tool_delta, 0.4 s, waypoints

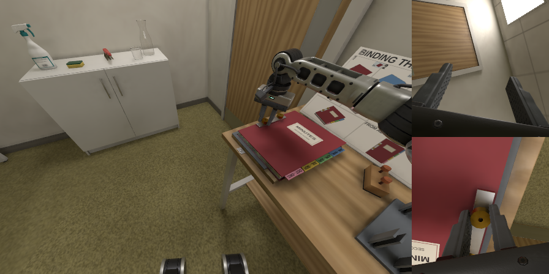R 228 348 440, 0 100 0, -78 0 63, 24. L -401 23 207, 39 -62 68, -21 -78 -59, 70. Base. Camera 413, 0 71 71, 100 0 0

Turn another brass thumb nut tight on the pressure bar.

R500500499500500610477 L500500500500500500500 B499500500
